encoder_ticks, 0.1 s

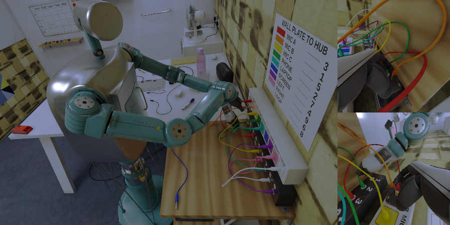R joints 65 -2 -59 63 42 -54 -53, 616 90 174, 64 -8 -76, -1 99 -12, 2, tips 18 34 107, 18 58 108, 6 45 63. L joints 50 26 -58 67 67 -37 -84, 615 140 32, 64 9 -76, 1 99 13, 2, tips 18 -35 106, 18 -58 108, 7 -45 62. Torso joints 355. Base. Camera 406 -685 778, -15 78 -60, 99 8 -15
2785,2022,1374,2764,2528,1439,1450,2,18,34,107,18,58,108,6,45,63,2615,2345,1388,2810,2814,1632,1097,2,18,-35,106,18,-58,108,7,-45,62,355,0,0,2048

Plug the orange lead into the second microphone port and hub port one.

2785,2023,1374,2766,2528,1438,1451,0,18,39,105,19,52,105,6,45,64,2615,2345,1388,2810,2812,1633,1098,0,18,-39,104,19,-52,105,7,-45,63,355,0,0,2048
